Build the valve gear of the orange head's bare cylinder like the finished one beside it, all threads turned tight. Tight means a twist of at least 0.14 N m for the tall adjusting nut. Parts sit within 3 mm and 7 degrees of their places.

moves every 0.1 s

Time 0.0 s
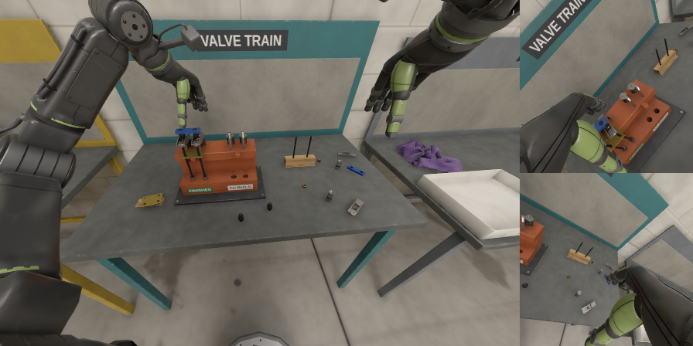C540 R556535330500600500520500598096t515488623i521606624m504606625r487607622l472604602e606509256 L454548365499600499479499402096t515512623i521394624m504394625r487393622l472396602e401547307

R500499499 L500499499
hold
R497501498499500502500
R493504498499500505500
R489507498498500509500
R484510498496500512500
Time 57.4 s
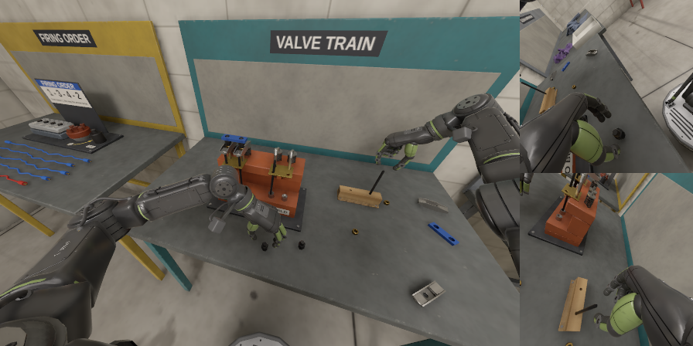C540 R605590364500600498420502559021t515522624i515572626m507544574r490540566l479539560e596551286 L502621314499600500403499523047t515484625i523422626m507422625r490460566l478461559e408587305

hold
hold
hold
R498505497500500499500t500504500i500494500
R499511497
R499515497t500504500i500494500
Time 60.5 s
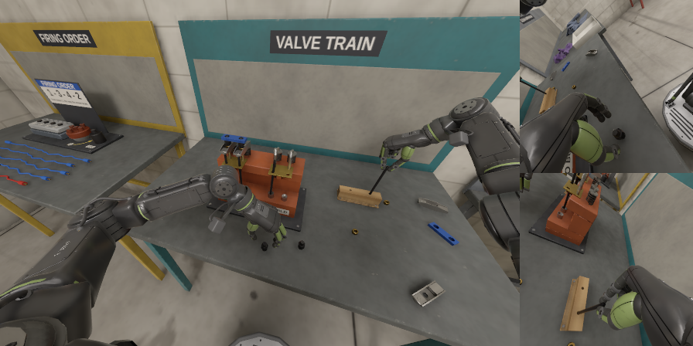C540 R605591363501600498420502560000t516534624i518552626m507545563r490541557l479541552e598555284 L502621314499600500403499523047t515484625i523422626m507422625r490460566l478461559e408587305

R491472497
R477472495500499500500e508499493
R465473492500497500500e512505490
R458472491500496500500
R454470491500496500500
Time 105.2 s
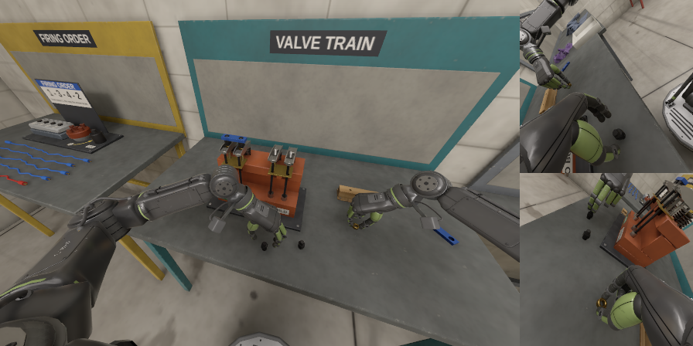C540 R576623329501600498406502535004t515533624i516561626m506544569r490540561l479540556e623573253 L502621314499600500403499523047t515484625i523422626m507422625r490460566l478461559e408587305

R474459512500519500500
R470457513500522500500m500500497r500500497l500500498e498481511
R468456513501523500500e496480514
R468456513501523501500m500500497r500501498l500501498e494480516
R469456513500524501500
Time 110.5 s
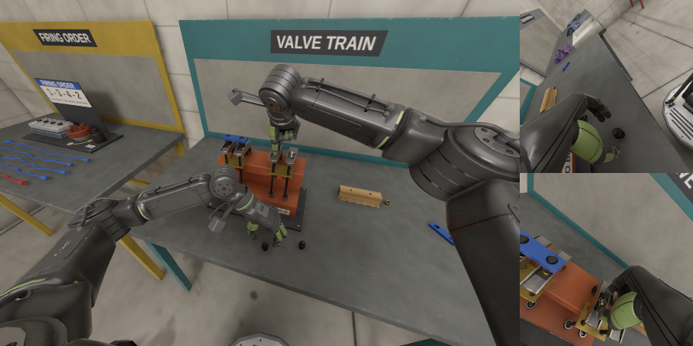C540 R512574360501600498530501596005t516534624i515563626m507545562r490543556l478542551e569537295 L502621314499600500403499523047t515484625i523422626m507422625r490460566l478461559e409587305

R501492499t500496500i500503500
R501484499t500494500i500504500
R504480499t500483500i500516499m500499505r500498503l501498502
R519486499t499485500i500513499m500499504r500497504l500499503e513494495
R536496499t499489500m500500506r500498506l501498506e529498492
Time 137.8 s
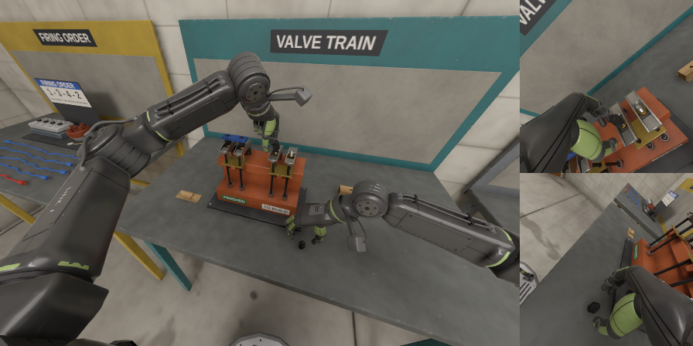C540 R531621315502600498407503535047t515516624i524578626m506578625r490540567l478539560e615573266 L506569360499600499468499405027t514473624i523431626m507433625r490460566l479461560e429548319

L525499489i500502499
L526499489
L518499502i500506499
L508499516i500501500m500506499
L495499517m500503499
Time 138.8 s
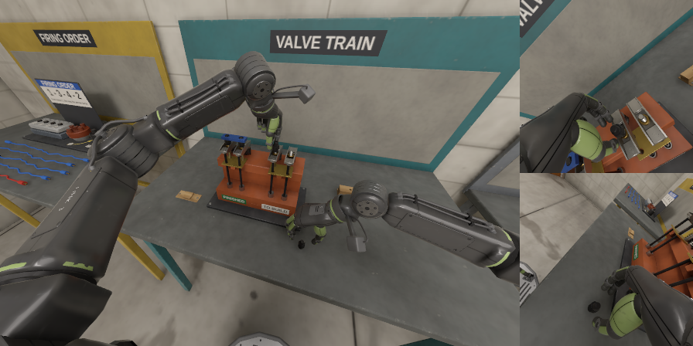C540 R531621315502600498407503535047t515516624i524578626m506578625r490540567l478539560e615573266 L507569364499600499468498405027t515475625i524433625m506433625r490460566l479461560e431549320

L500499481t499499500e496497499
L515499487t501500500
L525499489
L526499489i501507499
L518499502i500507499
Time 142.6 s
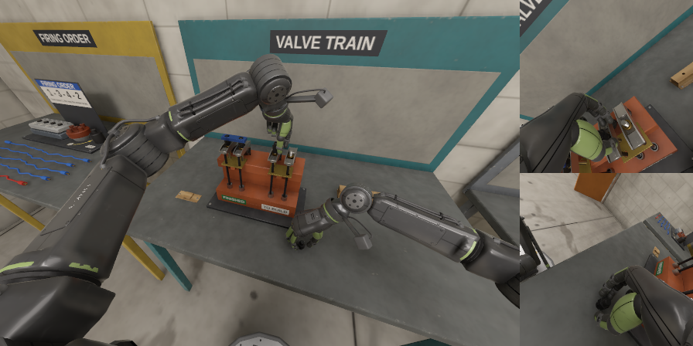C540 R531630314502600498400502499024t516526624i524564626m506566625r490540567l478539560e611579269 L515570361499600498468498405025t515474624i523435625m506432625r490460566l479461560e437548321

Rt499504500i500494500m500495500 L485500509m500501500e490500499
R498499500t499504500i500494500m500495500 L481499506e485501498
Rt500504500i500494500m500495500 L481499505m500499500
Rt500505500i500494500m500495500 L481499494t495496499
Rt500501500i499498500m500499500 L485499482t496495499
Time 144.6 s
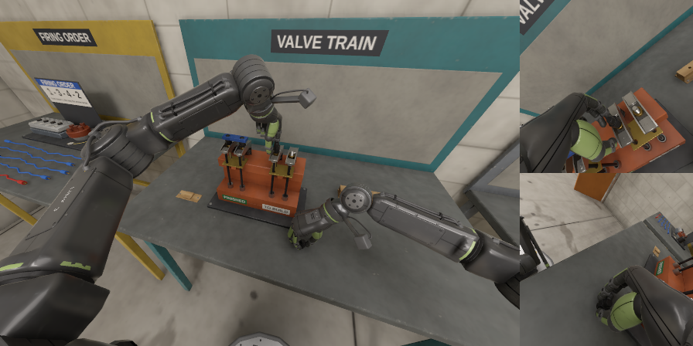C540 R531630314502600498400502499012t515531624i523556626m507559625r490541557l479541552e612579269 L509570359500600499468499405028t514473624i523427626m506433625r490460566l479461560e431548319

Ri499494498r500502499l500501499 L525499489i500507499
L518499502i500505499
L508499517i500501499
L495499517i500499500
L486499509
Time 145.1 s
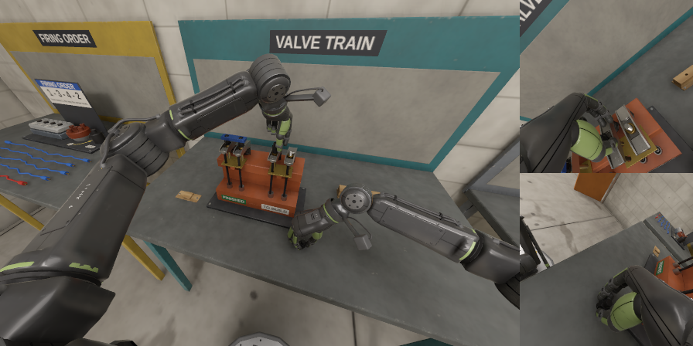C540 R531631314502600498400502499012t515531624i524556626m507559625r490543556l478542551e610579269 L514570363499600498468498405025t515474624i524434625m506433625r490460566l479461560e437548321

L482499506
L481499505t496499500
L480499494
L484499482t496494499
L500499482t499498500e496497499
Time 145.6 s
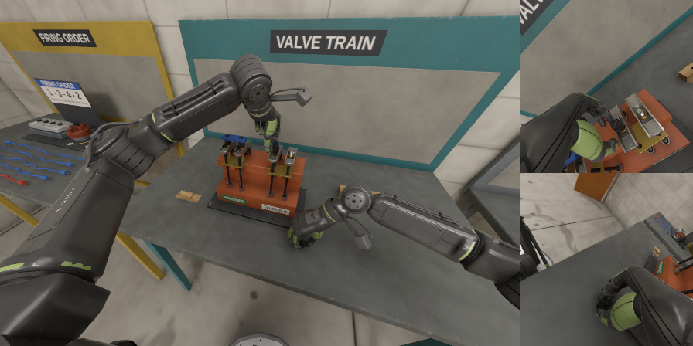C540 R531631314502600498400502499012t515531624i524556626m507559625r490543556l478542551e611579269 L506570361500600499468499405026t514474624i524432625m506433625r490460566l479461560e429550319

L516499488
L525499488t501501500
L526499489i501507499
Rm499493497 L520498502i500507499
L512499515
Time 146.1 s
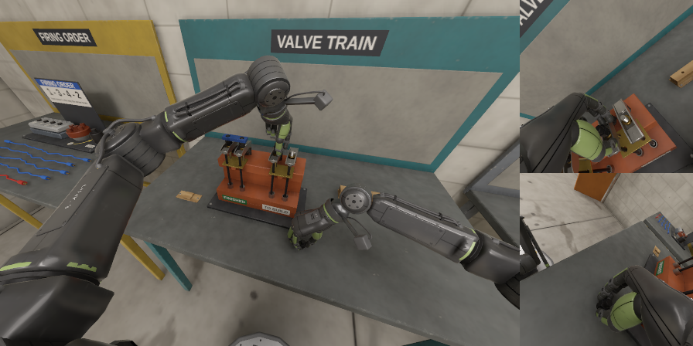C540 R531631314502600498400502499012t515531624i524556626m507559625r490543556l478542551e611579269 L515570359499600499468498405027t515474624i524434625m506431626r490460566l479461560e437548320

L496499516i500499500
L486499509
L481499506
L480499505t497499500
L479499495t492498500
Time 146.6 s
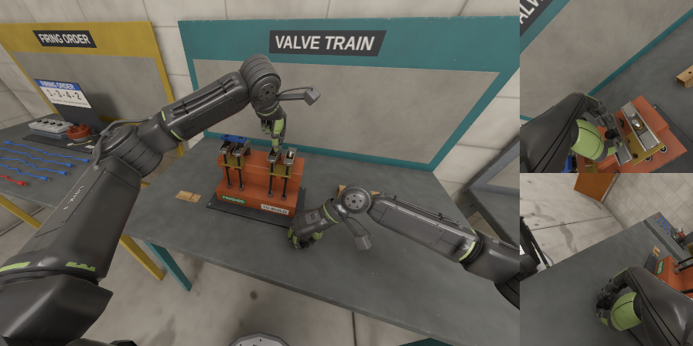C540 R531631314502600498400502499012t515531624i524556626m506559625r490543556l478542551e610579269 L509570364499600498467498406030t522478625i524433625m506433625r490460566l479461560e432549321

L481499484t490495499
L499500482t497498500
L516499488t500499500
L526499488t502500500e520493503
L528499486499500500500i501504500
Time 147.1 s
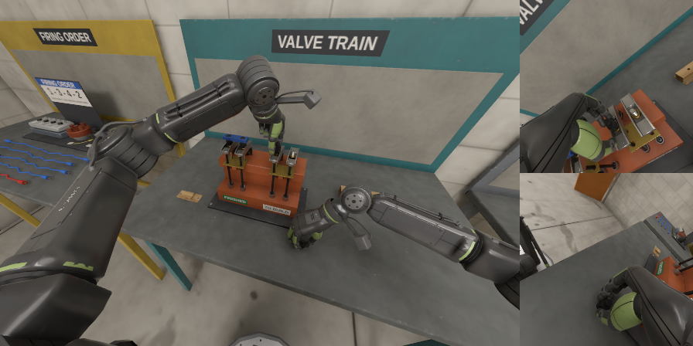C540 R531631314502600498400502499012t515531624i524556626m506559625r490543556l478542551e612579268 L511570358500600499468499405028t514473624i524428626m506432626r490460566l479461560e434548319

L511498498500493500500i500506499
L497498507500487500500
L490499510500479500500i500500499m501506498
L494499504500476500500i500499500
L499499500500484500500m500501499
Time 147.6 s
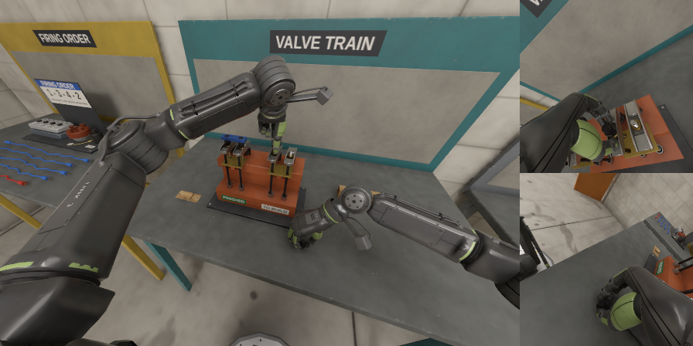C540 R531631314502600498400502499012t515531624i524556626m506559625r490543556l478542551e611579269 L511570361500600498497498400025t515473624i524433625m507434625r490460566l479461560e439546321

L500499499500494500500m499499500
hold
Lm500499501
hold
Ri499495498
Lt500495500i500504500m500505500
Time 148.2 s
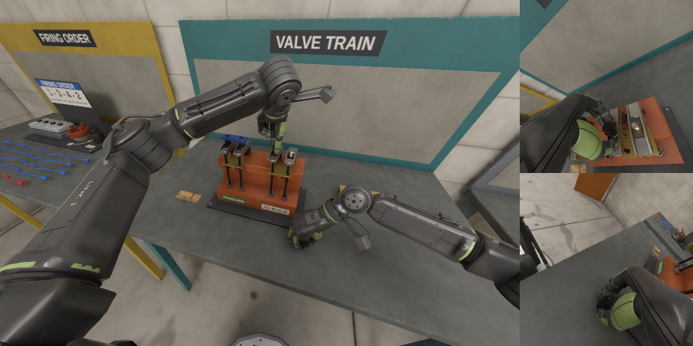C540 R531631314502600498400502499012t515531624i524556626m506559625r490543556l478542551e611579269 L511570361500600498502498400026t515473624i524433625m506433625r490460566l479461560e440546321

L500499500
L500499500501500500500i500504500m500505500
Lt500496500i500504500m500505500
L499499499500507500500t500501500i500504500m500505500
L499499499500520500500i500504500m500500499
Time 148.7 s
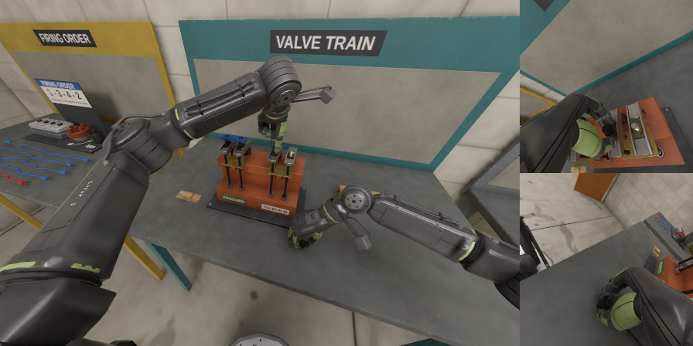C540 R531631314502600498400502499012t515531624i524556625m506559625r490543556l478542551e611579269 L511570361499600499498499400016t515470625i524439625m506439626r490460566l479461560e439546321

L499499499500529500500i500505500
L499499498500532499500t500498500i499500500m500502499
L499499498500532499500t501491498i499503499m500506499r500500499l500500499e482508498
L499499498500531500500t502484495i498507497m500510497r500500497l501500497
L500499498500531500500t502478492i498511496m499512495
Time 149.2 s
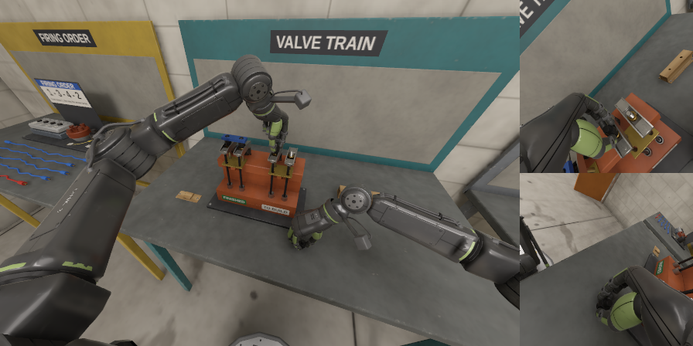C540 R531631314502600498400502499012t515531624i524556625m506559625r490543556l478542551e611579269 L511570361499600499444498417013t516468624i524440626m506440625r490460565l479461559e430550320

L500499498500532499500t501480493r500500497
L500499498500532499500t499487496i499506498m499508496r500500497l501499497
L500498499500532500500t497488496
L500498499500532500500t495488496m501507497r500500497
L499499499500532499500t494487496r500500497l500500498
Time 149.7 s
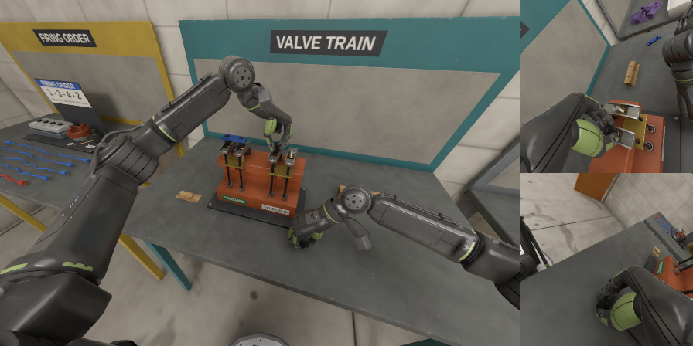C540 R531631314502600498400502499012t515531624i524556625m506559625r490543556l478542551e611579269 L511571361499600499407499462011t520467624i523441625m505442624r490460560l479460555e430555320

L499499499500525499500t493484494i499507497m500508497l500500498
Lt492482493i499508497m500509496r500499497l500500498
Lt491481493l500499498
L499499498501501500500t490481493
Lt489482493r499499499
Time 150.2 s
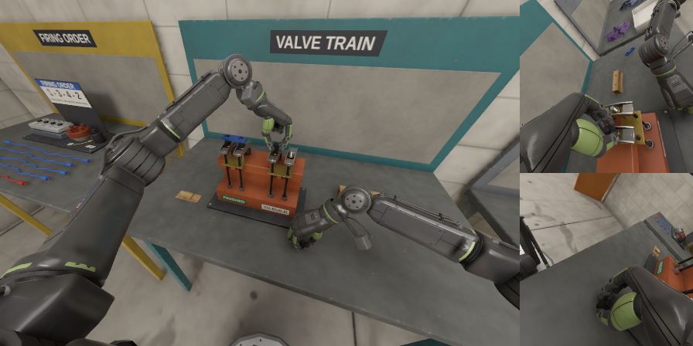C540 R531631314502600498400502499012t515531624i524556625m506559625r490543556l478542551e611579269 L511571361500600499401500484010t521467624i524441625m506442625r491459557l479459552e433555320

Rt500512497i499496499
L500499499499508501500t490476490i498511496m500512494r499498499l500499499
L499499499499522501500t489474489m500513494
L499499498500524500500
L500499498500514500500
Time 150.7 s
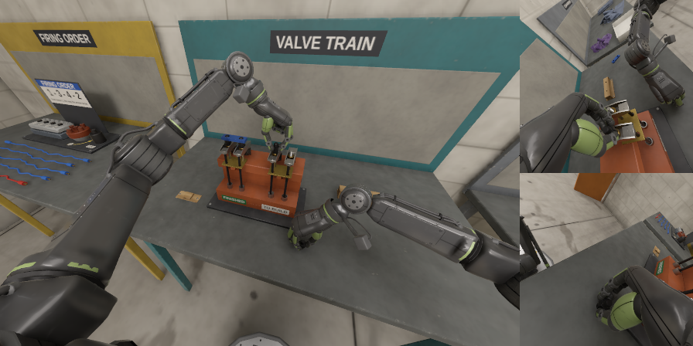C540 R531631314502600498400502499012t515531624i524556626m506559625r490543556l478542551e611579269 L511570361500600499400500506010t521466624i524441625m506442625r490457556l478458551e438555321

Lt487474488
L499499498500501500500
hold
hold
L500499498499515500500
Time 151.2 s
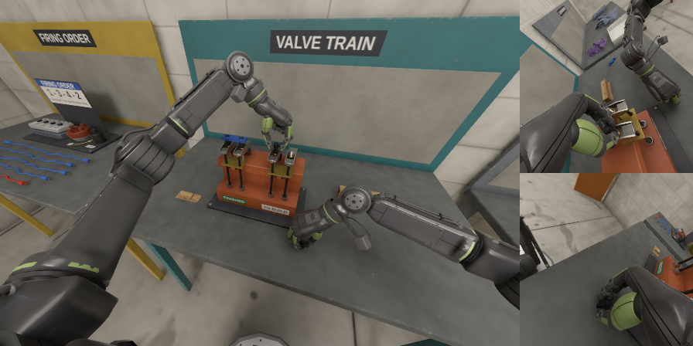C540 R531631314502600498400502499012t515531625i524556626m506559625r490543556l478542551e611579269 L511570361500600499400500509010t522466624i524441625m506442625r490457556l478458551e438555321

L500499498499528500500
L500499498500522500500
hold
hold
hold
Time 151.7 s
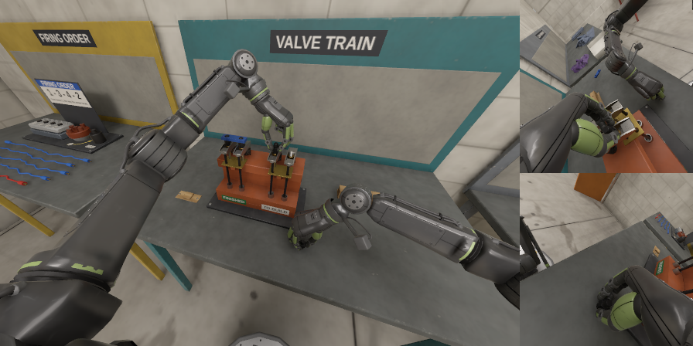C540 R531631314502600498400502499012t515531625i524556626m506559625r490543556l478542551e611579269 L511570361500600499406500535009t524466624i524441625m506443625r490457556l478458551e446552321

L499499498500516501500
L499499498500528501500
L499499497499521500500
L499499497499508500500t493474489i497515495m500513494
hold
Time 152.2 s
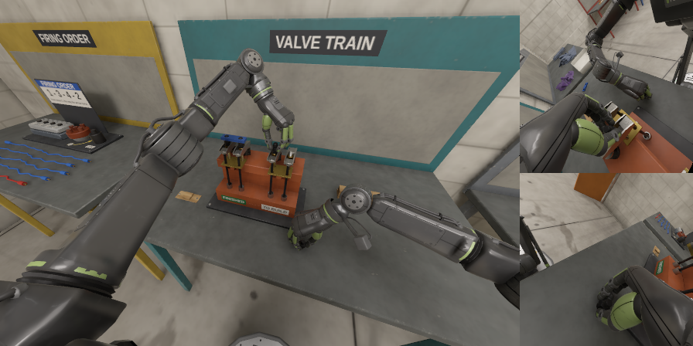C540 R531631314502600498400502499012t515531625i524556626m506559625r490543556l478542551e610579269 L511571361500600499418501558006t528464623i524441625m506445624r490457556l478458551e456547320

L498499497500501501500
Lt490475489i497515494m499512493
Lt493476490m499512494
R499496499 L497498498t492486494i498509496m500506496r500501502l500501501
R499493499 L498497499t490505501i500497500m502494500r500501504l501501503
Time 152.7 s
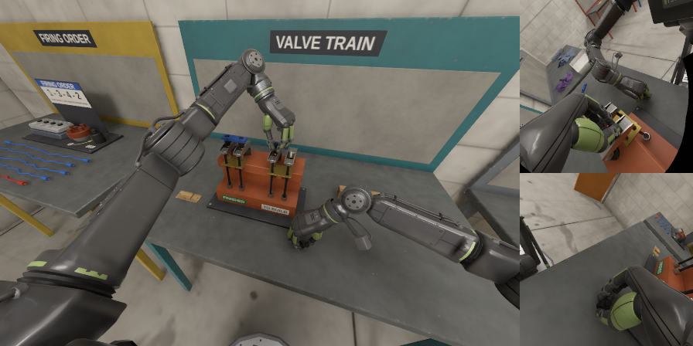C540 R531631314502600498400502499012t515531625i524556626m506559625r490543556l478542551e611579269 L511570361500600499419501559000t530456621i524443625m504446624r490457556l478458551e457546320

R499487500 L498495498500497500500t488518504i501489501m501487501r501503507l501502507
R498480500 L498491497500494500500t487520504i500489500m501486501r500502508l500502505
R494468504500503500500e498485508 L499485499500489500500t487519503m502488501l500501503
R490457509500505500500e495478513 L498481499500485500500t490510500i499497500m501496500l500500502
R487451512500506500500e492476516 L488481497500485500500t496501500e473498501
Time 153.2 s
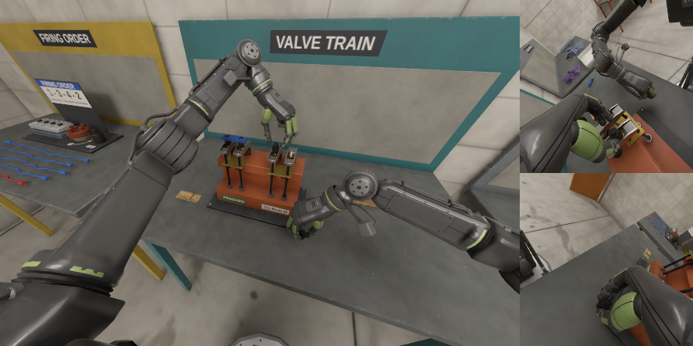C540 R529617317502600498400502503012t515531625i524556626m506559625r490543556l478542551e610572272 L511565361500600499411500546032t516478625i524431625m506430625r490460565l478461557e452546320

R486448513500506500500e489476517 L475484495500486500500t499497500r500500501
R485447513500506500500e487475517 L460488493501487500500m500501500l500500502
R485447513500507500500e486473516 L449492492500489500500t501498500
R486447515500507500500e484471516 L444494491500490500500
R487449516500507500500 L444495491500490500500l501500500
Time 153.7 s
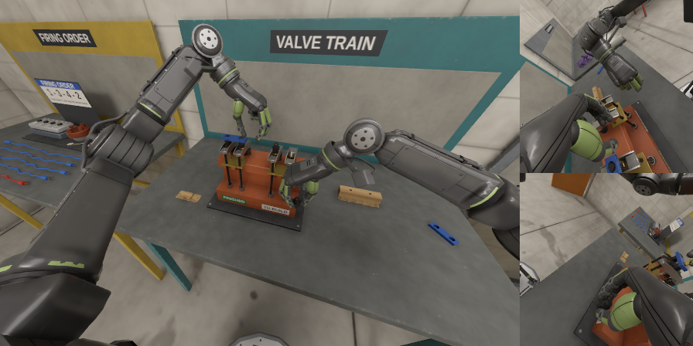C540 R522589325502600498401502516012t515531625i524556626m506559625r490543556l478542551e604557280 L489559358499600499403500524029t515475624i524432625m506431625r490460566l478461560e427549319

R490453520500506500500 L446494491500490500500
R494458525500506499500 L447493491500490500500
R499463532500507499500 L447494492500491501500
R502469538500507500500 L447494492500491501500e465501481
R505473544501507500500 L450494492500491501500e467500479
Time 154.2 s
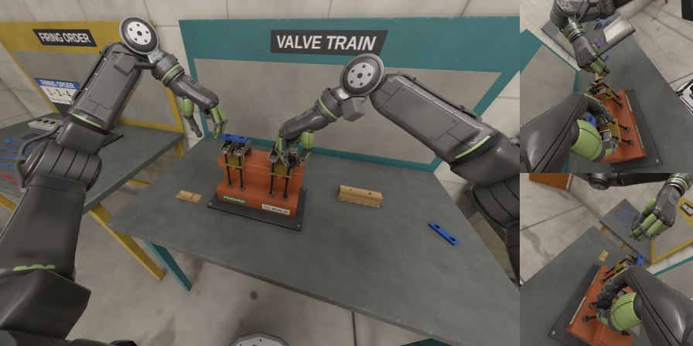C540 R520568341503600497404504528012t515531625i524556626m506559625r490543556l478542551e592545288 L460556354499600500400499506028t515475624i524432625m506431625r490460566l479461559e405552310

R507478544501506500500 L453494492500491501500e472498481
R507490533501505500500 L466495493500493500500
R506502522 L479496495500496500500
R505509510501502499500 L492498497
R504509502
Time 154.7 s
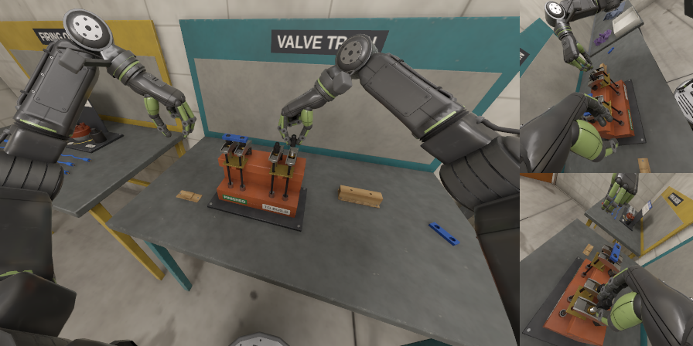C540 R522564357503600497407504535012t515531624i524556626m506559625r490543556l478542551e582541292 L444555352499600500400499495028t515475624i524432625m506431625r490460566l479461559e395552302

R502505498501500500500
hold
hold
hold
R501499499
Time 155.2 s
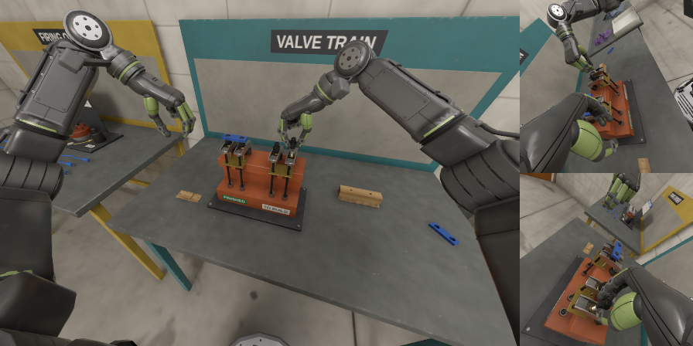C540 R522566357503600498407504535012t515531624i524556626m506559625r490543556l478542551e582542292 L444555352499600500400499495028t515475624i524432625m506431625r490460566l479461559e395552303

hold
hold
L502499498
hold
hold
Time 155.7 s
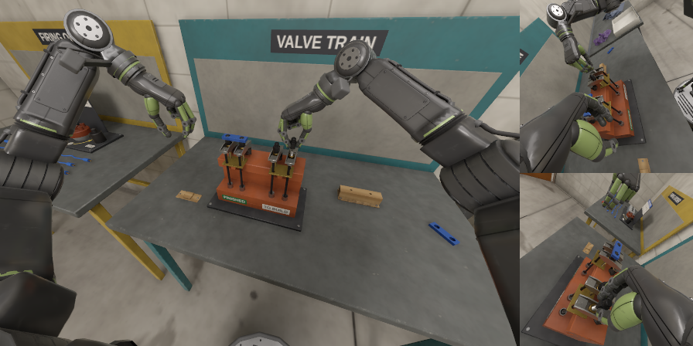C540 R522566357503600498407504535012t515531624i524556626m506559625r490543556l478542551e582542292 L444555352499600500400499495028t515475624i524432625m506431625r490460566l479461559e395552303

hold
R501501498499500498500
R501503498499500497500
R501504498
R501504498500501499500
R501505498500507500500e506499497
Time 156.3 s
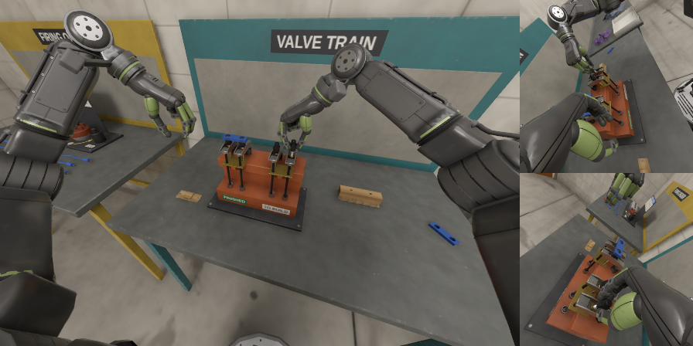C540 R523568357506600497407507536012t515531624i524556626m506559625r490543556l478542551e582542292 L444555352499600500400499495028t515475624i524432625m506431625r490460566l479461559e395552303

R501504498501512500500
R502504498501515500500
R501503498501515500500
R501501498501510500500
R501499498
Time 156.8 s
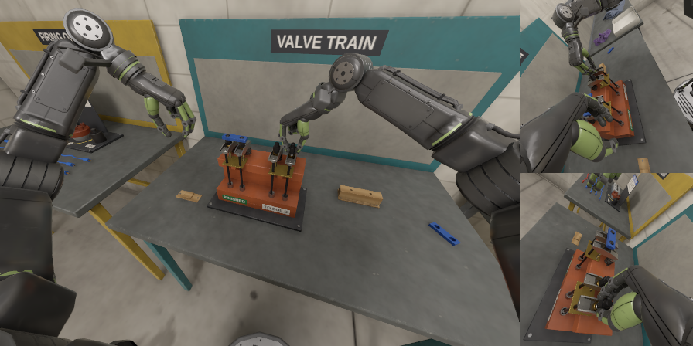C540 R522570357506600497418507556012t514531624i524556626m506560626r490543556l478542551e587541290 L444555352499600500400499495028t515475624i524432625m506431625r490460566l479461559e395552302

R501499498500500500500
hold
R501499498500503500500
R501499498500519499500
R501499498500537499500
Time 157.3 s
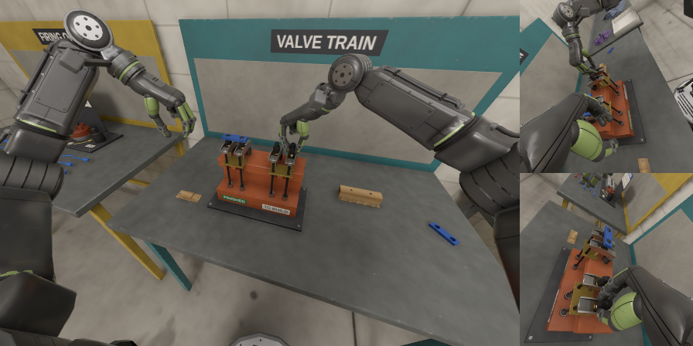C540 R522570357506600497425507566012t514531624i524556626m506560626r490543556l478542551e587540289 L444555352499600500400499495028t515475624i524432625m506431625r490460566l479461559e395552302

R500499498500545500500 L501498498
R500499498500547500500e491477498
R500499498500547499500
R500499498500544499500
R500499498501528500500t503510497m499491496
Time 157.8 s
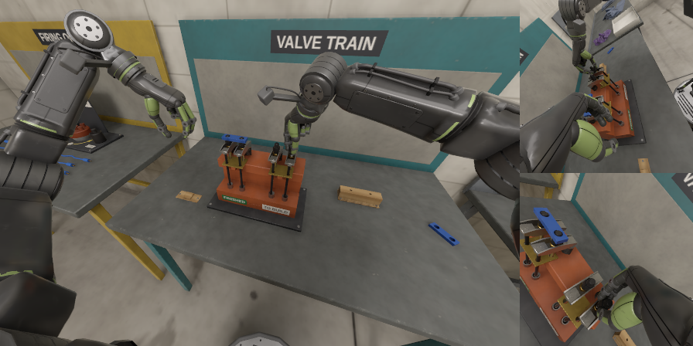C540 R523570357504600494499506600011t513532624i524556626m506561626r490543556l478542551e583530288 L444555352499600500400499495028t515475624i524432625m506431625r490460566l479461559e395552302

hold
hold
R500499497
Rt501508498i499496499m500493498
Rt500503499i500499499m500498499
R500499497499500500500t500499500i500501500m500501500
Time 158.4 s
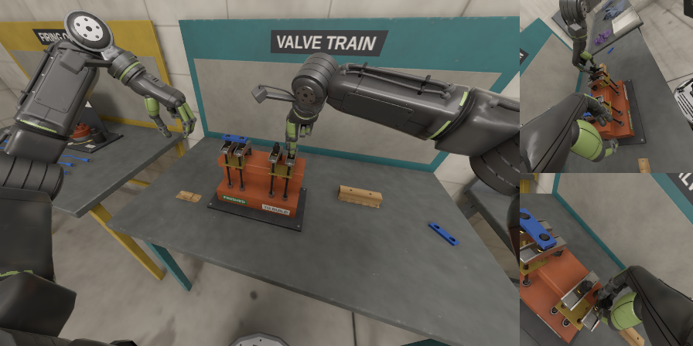C540 R523570357503600495509505600012t515532624i524557626m505561626r490543556l478542551e581529289 L444555352499600500400499495028t515475624i524432625m506431625r490460566l479461559e395552302

Rt500497500i500503500m500503500
Rt500494500i500505500m500505500
Rt500493500i500511499m500507499r500498504l500499504
Rt500497500m501506499r500499503l500499503
Ri499505500m501502500r500498507l501498506
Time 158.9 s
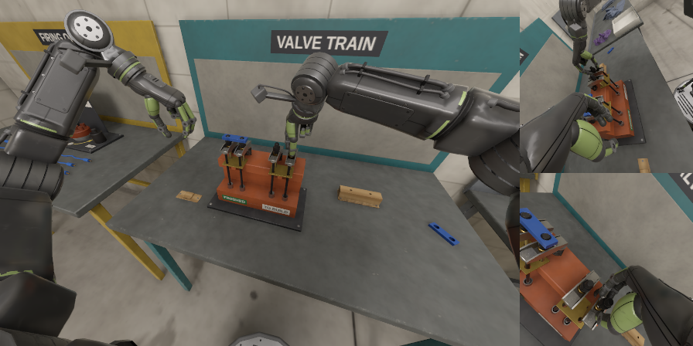C540 R522570357503600494509506599027t514526624i524567625m505568625r490542559l478541553e581529289 L444555352499600500400499495028t515475624i524432625m506431625r490460566l479461559e395552303

Rm501499500r500500504l500499503
R502497499502501501500r500500504l500500503
R502496497504501502500i500499500r500500502l500500502
R493497493r500500502
R485499489e492495501
